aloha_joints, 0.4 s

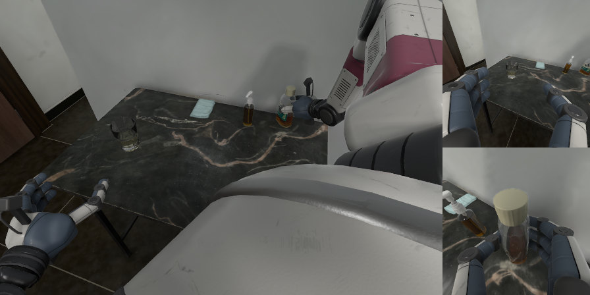R joints 128 67 -32 83 -55 45 107, 404 -781 105, 77 -39 -50, -45 -89 0, 36, tips 0 -28 145, 23 25 147, 0 25 146, -23 25 146. L joints 103 14 41 121 -29 64 45, 513 -72 229, 69 -70 -17, -71 -70 0, 95, tips 0 57 145, 23 -56 147, 0 -55 147, -23 -56 147. Torso joints 254. Camera 106 -61 621, 47 -53 -71, -75 -66 0
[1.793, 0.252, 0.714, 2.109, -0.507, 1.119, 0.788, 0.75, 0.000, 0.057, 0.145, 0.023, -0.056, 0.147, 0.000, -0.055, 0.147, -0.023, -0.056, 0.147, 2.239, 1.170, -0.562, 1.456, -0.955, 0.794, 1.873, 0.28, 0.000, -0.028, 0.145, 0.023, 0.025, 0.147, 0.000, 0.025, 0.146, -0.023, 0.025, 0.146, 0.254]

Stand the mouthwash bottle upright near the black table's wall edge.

[1.793, 0.253, 0.713, 2.110, -0.508, 1.119, 0.788, 0.76, 0.000, 0.058, 0.145, 0.023, -0.056, 0.147, 0.000, -0.056, 0.147, -0.023, -0.056, 0.147, 2.184, 1.210, -0.482, 1.425, -0.963, 0.778, 1.845, 0.17, 0.000, -0.011, 0.140, 0.023, 0.016, 0.145, 0.000, 0.017, 0.144, -0.023, 0.017, 0.144, 0.254]
